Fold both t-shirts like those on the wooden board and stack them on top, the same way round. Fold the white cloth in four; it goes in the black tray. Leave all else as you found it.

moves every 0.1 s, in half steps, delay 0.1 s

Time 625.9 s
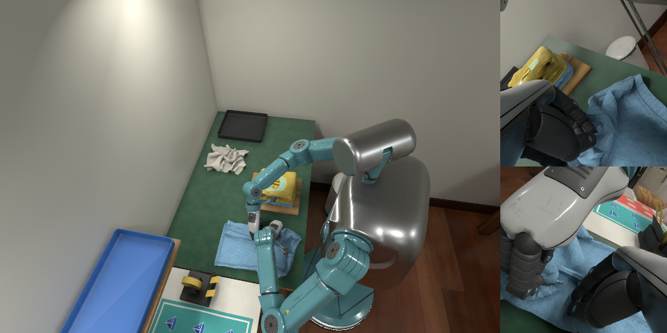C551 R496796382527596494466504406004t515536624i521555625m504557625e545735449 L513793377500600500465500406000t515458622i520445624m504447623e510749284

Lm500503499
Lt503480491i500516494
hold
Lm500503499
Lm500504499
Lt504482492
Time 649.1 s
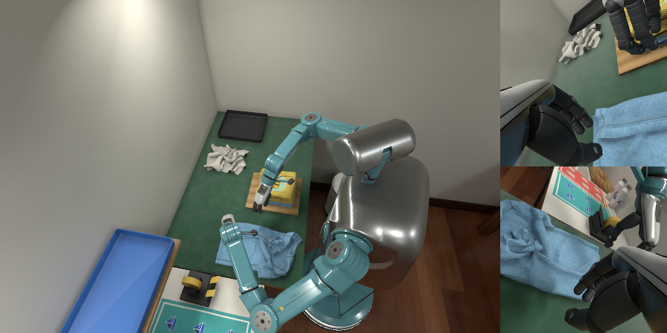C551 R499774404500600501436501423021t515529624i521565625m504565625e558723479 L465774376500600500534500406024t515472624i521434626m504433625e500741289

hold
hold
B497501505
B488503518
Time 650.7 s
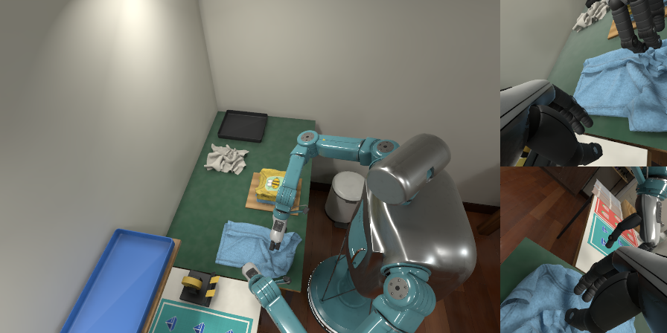C551 R514774362500600501458501409021t515529624i521565625m504565625e551723450 L488774326499600500557500418024t515472624i521434626m504433625e545741251

hold
R503504497
R507510490500498500500
R511516486500496500500
R511520483500496500500
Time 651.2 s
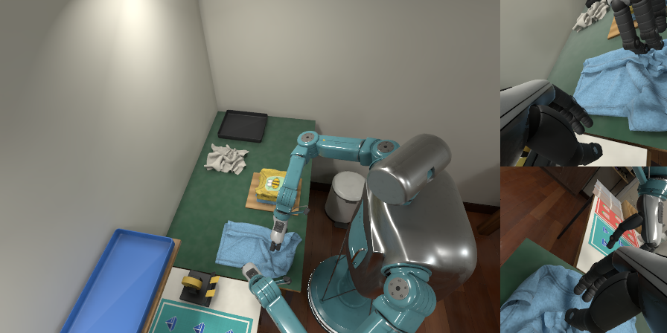C551 R515775361500600501458501409021t515529624i521565625m504565625e551723450 L488774326500600500557500418024t515472624i521434626m504433625e545741251

R511522483500496500500
R511524486500494500500
R510524487500494500500
R508524489499496499500
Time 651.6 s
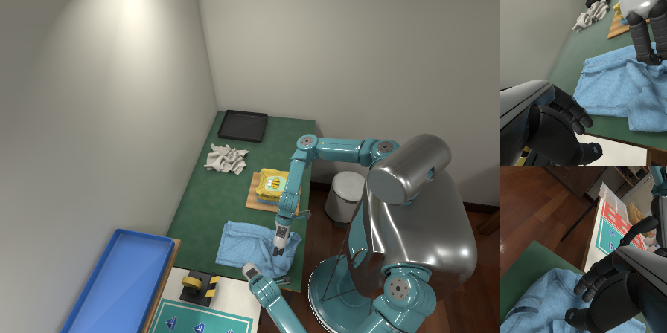C551 R517779358500600501461501408021t515529624i521565625m504565625e551726447 L488774326500600500557500418024t515472624i521434626m504433625e545741251

R507524490499496499500
R504524493499496501500
R501526493499494501500
R501528496500494500500
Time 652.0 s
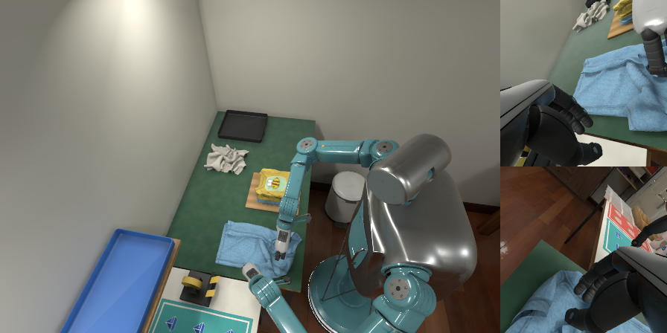C551 R519784356500600500464500407021t515529624i521565625m504565625e551729446 L488774326500600500557500418024t515472624i521434626m504433625e545741251

R501528496500494500500
R501530496500494500500
R501528496500494500500
R503526497500494500500
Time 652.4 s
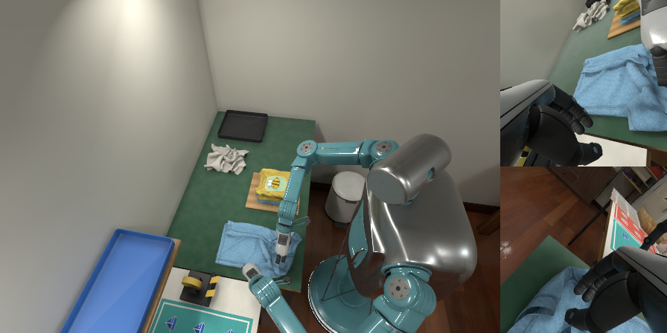C551 R519790355500600500469500405021t515529624i521565625m504565625e552732444 L488774326499600500557500418024t515472624i521434626m504433625e545741251

R507524499
R514522497500498500500
R521514496
R524504496
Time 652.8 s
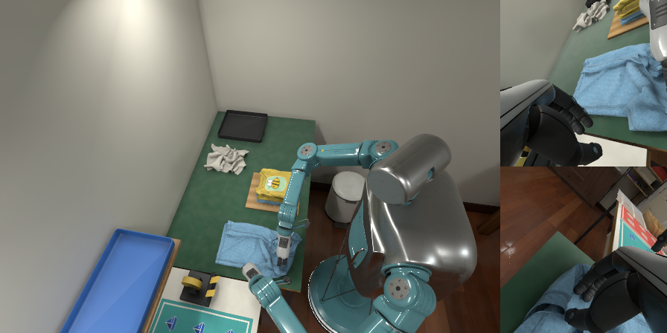C551 R520796354500600500472500404021t515529624i521565625m504565625e553734443 L488774326500600500557500418024t515472624i521434626m504433625e545741251

R528498497
R531498497
R533500496e503502506
R531500494
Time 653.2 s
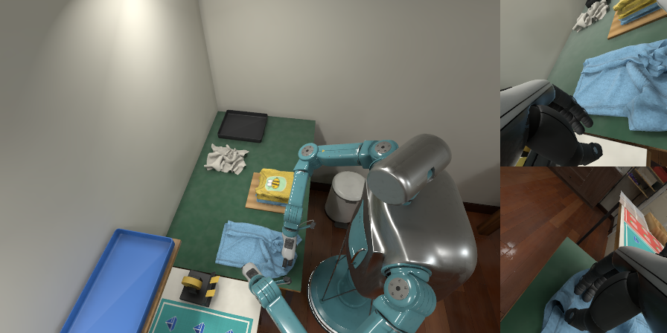C551 R526796353500600500472500404021t515529624i521565625m504565625e554736444 L488774326500600500557500418024t515472624i521434626m504433625e545741251

R530500496
R528500497
R518500498
hold
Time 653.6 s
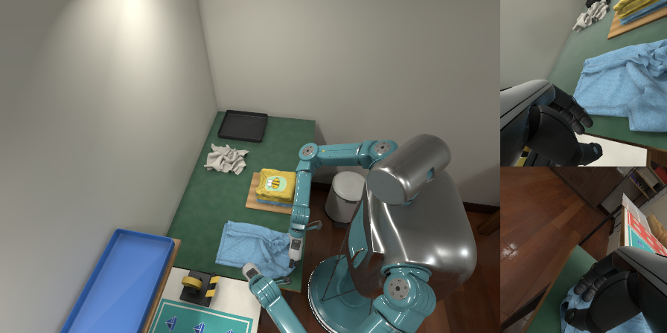C551 R532796353500600500472500404021t515529624i521565625m504565625e555737445 L488774326500600500557500418024t515472624i521434626m504433625e545741251

hold
hold
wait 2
R507498499
R513494499500502500500
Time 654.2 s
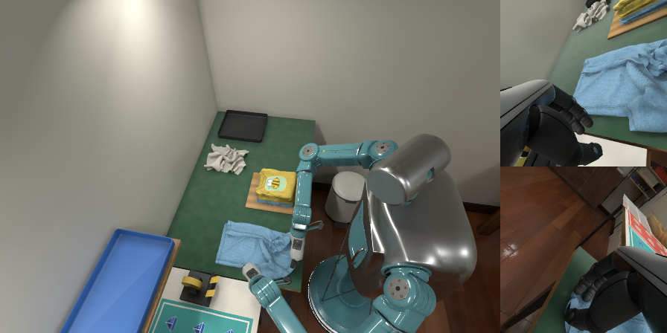C551 R533796352500600500472500404021t515529624i521565625m504565625e556737445 L488774326500600500557500418024t515472624i521434626m504433625e545741251

R513484501500504500500
R511476503500506500500
R507474504500510500500
R503478506500512500500
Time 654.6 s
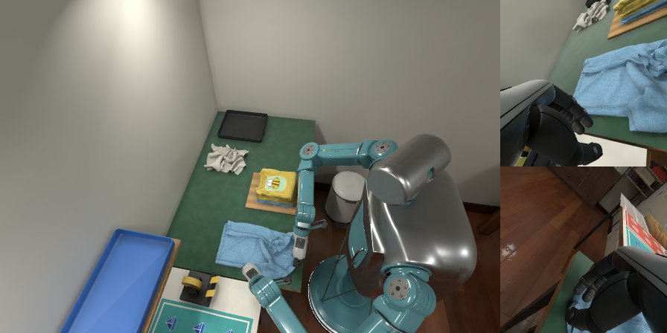C551 R536792353500600500468500405021t515529624i521565625m504565625e556737446 L488774326500600500557500418024t515472624i521434626m504433625e545741251

R500480508500512500500
R500482508500510500500
R500482508500510500500
R500482508500512500500
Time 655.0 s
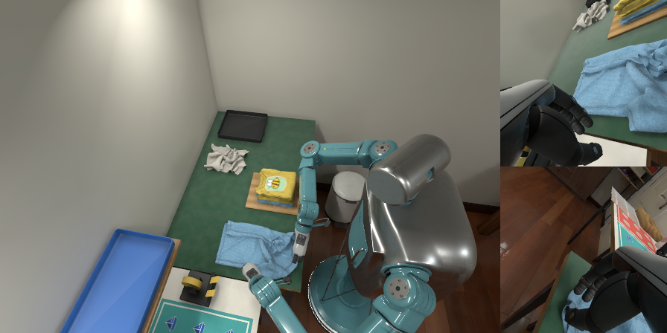C551 R536788354500600500461500408021t515529624i521565625m504565625e557737448 L488774326500600500557500418024t515472624i521434626m504433625e545741251

R499482510501512499500
R496482510501512499500
R494482511500510500500
R494484511500510500500
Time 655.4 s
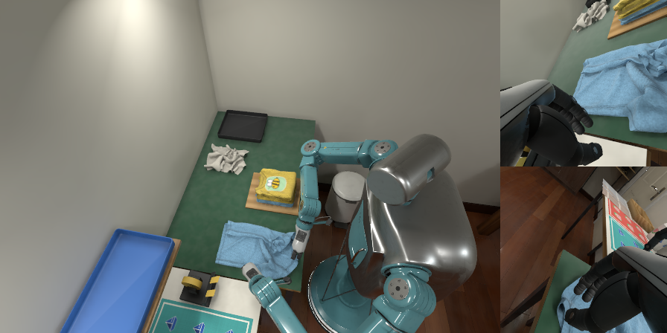C551 R536784356501600500453500412021t515529624i521565625m504565625e558736450 L488774326500600500557500418024t515472624i521434626m504433625e545741251

R493486513500512500500
R492486514500512500500
R490488516500512500500
R487488516500512500500
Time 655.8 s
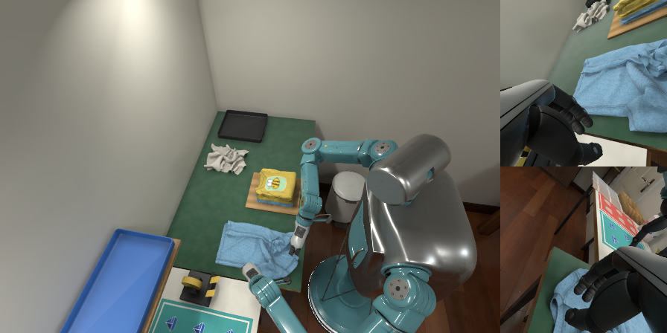C551 R534781359500600500446500416021t515529624i521565625m504565625e558735452 L488774326500600500557500418024t515472624i521434626m504433625e545741251

R487490516501510501500
R485490516501510501500
R483492517500510500500
R485494516500510500500
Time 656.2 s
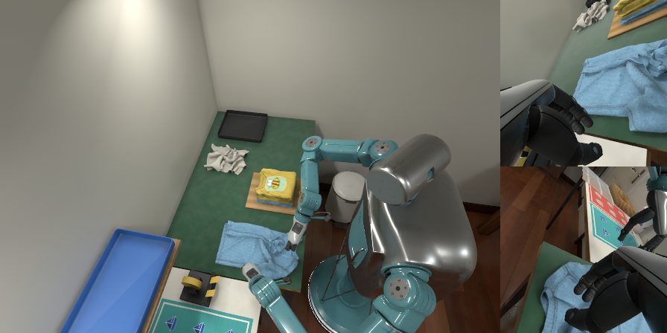C551 R531779362500600500439500421021t515529624i521565625m504565625e559734453 L488774326500600500557500418024t515472624i521434626m504433625e545741251

R487496513500508500500
R489496509
R493498504500502500500
hold
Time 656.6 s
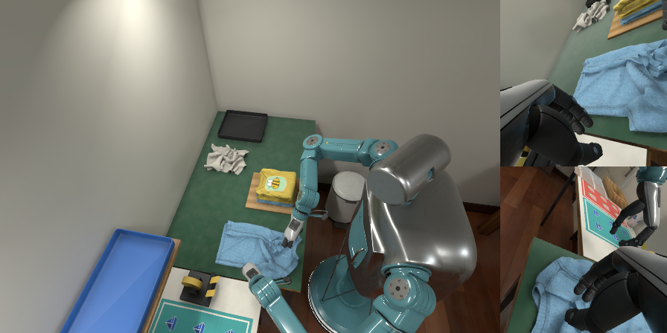C551 R528778365500600500436500424021t515529624i521565625m504565625e560734455 L488774326500600500557500418024t515472624i521434626m504433625e545741251

hold
hold
R499500504499504499500t500501500m500499500 L503500506
R497500509497510497500t500501500 L506500514m500501500
R494502514494514494500t500504499i500497499m500498499 L510502521
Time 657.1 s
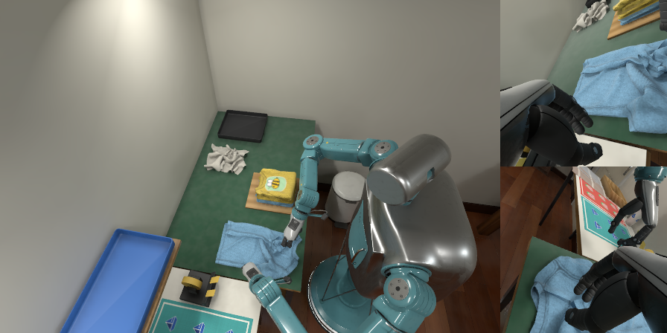C551 R528778365501600499434500425020t515529624i521565625m504565625e560734455 L488774327499600500557500418024t515472624i521434626m504433625e545741251

R494502517493518496500t500501500i500499500m500499500e514500514 L511502525499500499500i500501500
R494502517491518494500t500503500i500498500m500499500 L513502527
R494502517491518494500t500500501 L513502527499500499500t500499500
R493504516491520494500t500503500m500499500 L516506527
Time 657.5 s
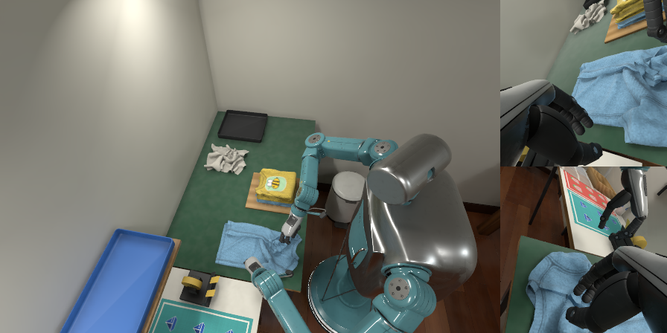C551 R527778369504600494425499434016t515532624i521563625m504563625e563734458 L491774332500600499557499418023t515472624i521434626m504434625e544742254

R494504514493520496500t500501500 L516506527i500501500
R494504514493518496500t500499500 L517506528499502499500
R493504516491518494500t500499500 L517506528
R493504516491520494500 L517506528
